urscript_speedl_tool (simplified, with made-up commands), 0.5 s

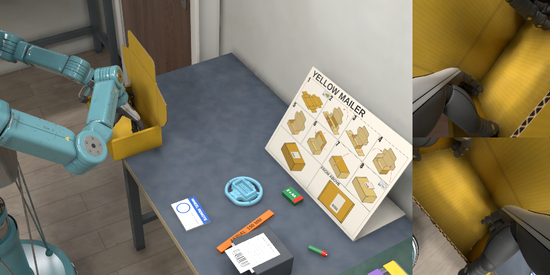R -265 1168 1305, -29 86 -41, 76 47 45, 96, tips 15 -10 123, 21 105 124, -4 104 126. L -306 1197 1499, -3 99 14, -94 1 -34, 69, tips 13 -5 124, 20 -88 125, 4 -90 125. Base. Camera 1214, 0 66 75, 100 0 0

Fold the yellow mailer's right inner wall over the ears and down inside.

right: speedl(in_tool([0.000, -0.014, -0.034, -0.46, 0.07, -0.14]), a=5)
right: rq_move(0)
right: set_thumb([-0.002, -0.007, 0.000])
right: set_index([0.000, 0.000, 0.000])
right: set_middle([0.022, 0.007, -0.001])
left: speedl(in_tool([0.000, 0.000, 0.000, 0.00, 0.00, 0.00]), a=5)
left: rq_move(112)
left: set_thumb([0.004, 0.000, 0.000])
left: set_index([0.002, -0.003, -0.001])
left: set_middle([0.000, 0.000, 0.000])
set_base([0.000, 0.000, 0.000])
